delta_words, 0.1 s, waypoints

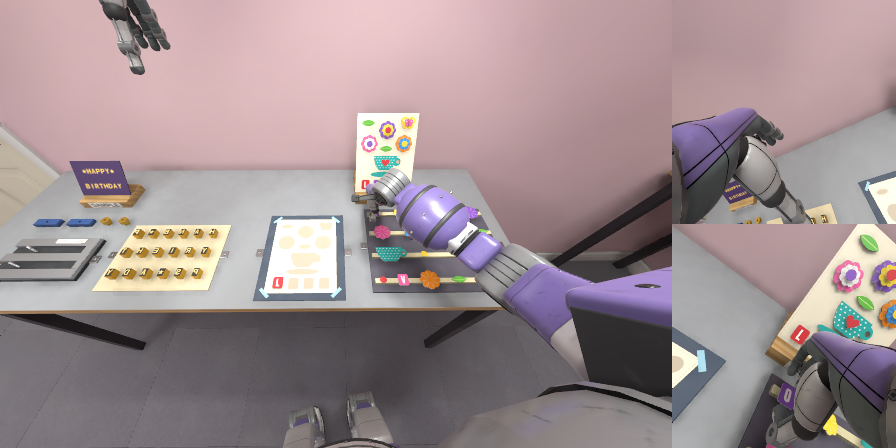R 112 551 492, 0 100 -1, -1 1 100, 27, tips 16 18 107, 16 76 108, 6 44 74, -10 41 66. L -285 104 418, 0 100 0, 20 0 -98, 96, tips 15 12 123, 21 -106 124, 4 -106 125, -13 -107 122. Base. Head -11 52. Camera 595, 0 78 62, 100 0 0

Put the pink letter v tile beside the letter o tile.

R right 23 down 18 away 20 tipaway 0 open 1t500500500i500500500m500500499r500500500 L right 0 tipaway 0 B500500500 E504499
